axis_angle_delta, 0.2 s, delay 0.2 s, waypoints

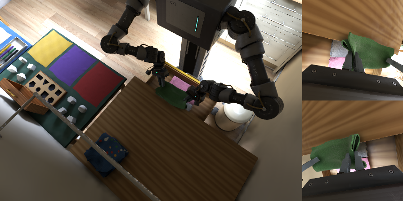R 337 4 840, 32 38 -87, 0 -92 -40, 13. L 339 200 839, 32 -37 -87, 0 -92 39, 7. Base. Camera 775 355 1949, -25 -28 -93, -61 79 -8

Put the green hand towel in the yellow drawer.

right position: -5.4 1.4 -2.2; rotation: -0.29 0.87 0.40 1.2; gripper: 0.8
left position: -5.3 1.4 -2.1; rotation: 0.00 0.94 -0.33 1.5; gripper: 0.5
base: 0.0 0.0 0.0
